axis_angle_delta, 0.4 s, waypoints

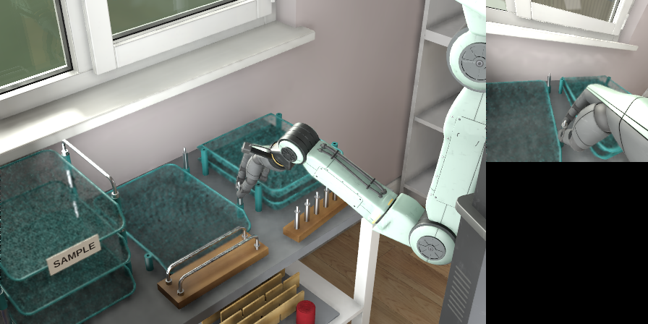R 492 313 88, 9 43 -90, 98 -21 0, 1, tips 20 42 148, 21 70 150, 8 54 76, -13 51 67. Base. Camera -743 680 1032, 79 -24 -56, -31 -95 -3

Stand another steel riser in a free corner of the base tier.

position: 0.0 0.0 -0.5; rotation: -0.94 0.34 -0.02 0.1; gripper: 0.0; thumb: 0.1 0.7 -0.2; index: 0.1 -0.6 -0.2; middle: 0.0 -0.1 0.1; ring: 0.0 -0.1 0.1
base: 0.0 0.0 0.0
